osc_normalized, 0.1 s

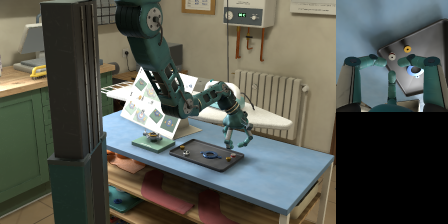R 377 387 47, 0 0 -100, -100 -7 0, 29, tips 0 -22 137, 20 11 136, -20 11 137. Base. Camera 307 -1081 691, -13 94 -32, 99 14 1

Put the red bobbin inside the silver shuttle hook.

[0.003, 0.002, -0.009, 0.004, -0.002, -0.073, 0.61, 0.000, 0.000, 0.000, 0.000, 0.000, 0.000, 0.000, 0.000, 0.000, 0.000, 0.000, 0.000]
